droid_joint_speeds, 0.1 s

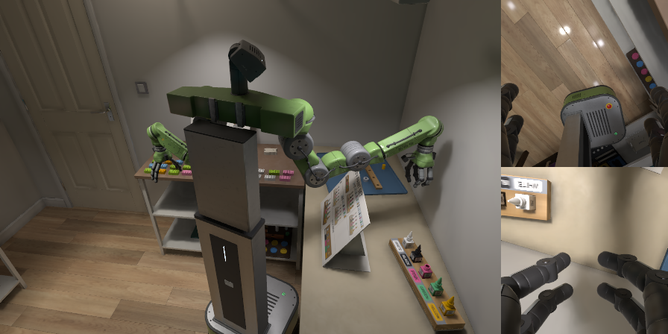R joints 52 28 66 19 115 151 26, 403 -629 263, -3 -3 -100, 78 63 -4, 26, tips 18 -21 146, 18 21 146, -18 21 146, -18 -21 147. L joints 91 -36 87 65 68 -157 140, 77 543 161, 0 0 -100, 96 -30 0, 126, tips 18 74 147, 18 -74 147, -18 -74 147, -18 74 147. Torso joints 716. Base. Camera -868 -592 1061, 71 45 -54, 50 -86 -5

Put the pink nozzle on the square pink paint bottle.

[-0.49, 0.55, -0.77, 0.09, 0.17, -0.19, 0.49, 0.79, 0.000, 0.000, 0.000, 0.000, 0.000, 0.000, 0.000, 0.000, 0.000, 0.000, 0.000, 0.000, 0.00, 0.01, -0.02, 0.01, 0.00, 0.00, 0.00, 0.00, 0.000, 0.000, 0.000, 0.000, 0.000, 0.000, 0.000, 0.000, 0.000, 0.000, 0.000, 0.000, 0.003, 0.000, 0.000, 0.00]
